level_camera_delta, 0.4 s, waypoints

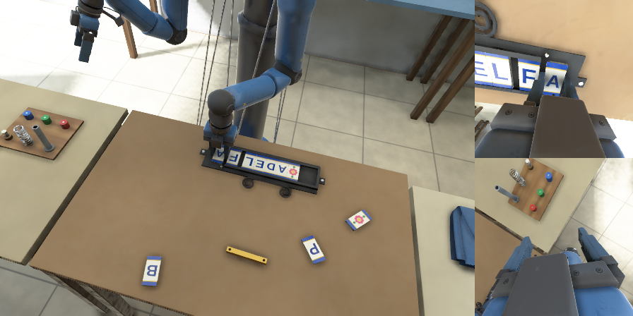R -469 628 890, -39 88 -27, -43 8 90, 94. L -11 822 640, 0 100 0, -97 0 25, 36. Base. Camera 843, 5 80 60, 100 -6 0

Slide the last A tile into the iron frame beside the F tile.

R500500500 L525503494500500500490 B500500500
